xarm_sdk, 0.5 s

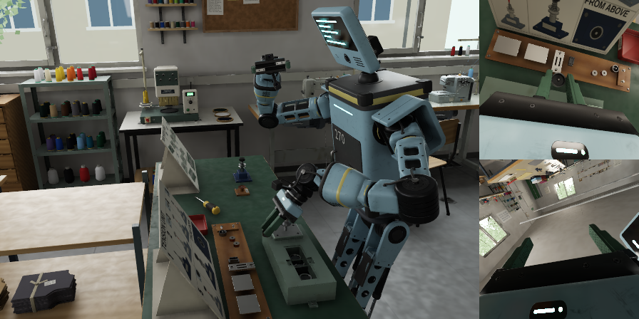R 367 -47 1433, 20 98 6, -97 19 13, 110. L 459 310 996, 64 1 -77, 3 -100 1, 27. Base. Camera 701 1368 1619, -14 -93 -34, -99 16 -2
right.set_servo_cartesian([366.8, -47.4, 1433.2, 63.5, 81.8, 142.3])
right.set_gripper_position(848)
left.set_servo_cartesian([458.8, 309.6, 996.2, 179.3, -40.1, 2.2])
left.set_gripper_position(208)
base.move(0.0, 0.0, 0.0)

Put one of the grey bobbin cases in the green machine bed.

left.set_servo_cartesian([382.4, 404.6, 986.4, 178.9, -39.8, 6.4])
left.set_gripper_position(133)
base.move(0.0, 0.2, 0.0)
